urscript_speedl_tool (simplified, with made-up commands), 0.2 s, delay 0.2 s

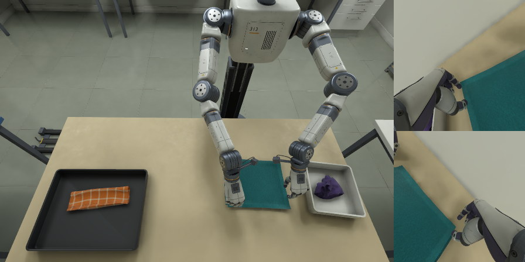R 185 917 229, 0 100 -1, 25 0 -97, 18, tips 14 24 124, 15 70 126, 6 44 74, -10 40 66, -21 39 59. L 434 917 264, 0 100 -1, -10 1 100, 18, tips 15 -23 124, 16 -70 126, 6 -43 74, -10 -40 66, -21 -39 59. Base. Camera 992, 1 84 54, 100 -2 0

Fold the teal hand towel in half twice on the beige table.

right: speedl(in_tool([0.041, -0.006, 0.009, -0.03, -0.01, -0.69]), a=5)
right: rq_move(206)
right: set_thumb([0.000, 0.000, 0.000])
right: set_index([0.000, 0.000, 0.000])
right: set_middle([0.000, 0.000, 0.000])
right: set_ring([0.000, 0.000, 0.000])
right: set_little([0.000, 0.000, 0.000])
left: speedl(in_tool([0.016, 0.136, 0.007, 0.02, 0.00, -0.34]), a=5)
left: rq_move(205)
left: set_thumb([0.000, 0.000, 0.000])
left: set_index([0.000, 0.000, 0.000])
left: set_middle([0.000, 0.000, 0.000])
left: set_ring([0.000, 0.000, 0.000])
left: set_little([0.000, 0.000, 0.000])
set_base([0.000, 0.000, 0.00])
